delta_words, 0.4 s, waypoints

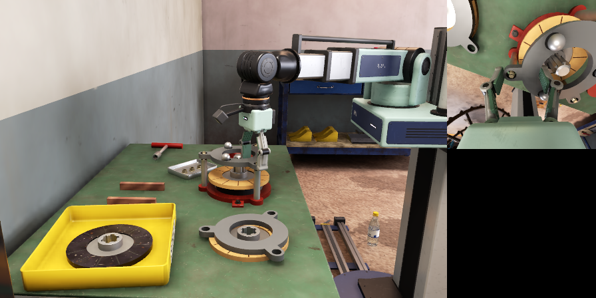R 73 297 898, -1 100 2, -46 -2 89, 63. Base. Camera 401, 0 28 96, 100 0 0

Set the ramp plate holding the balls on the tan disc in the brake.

R down 8 tipaway 1 close 10 B500500500
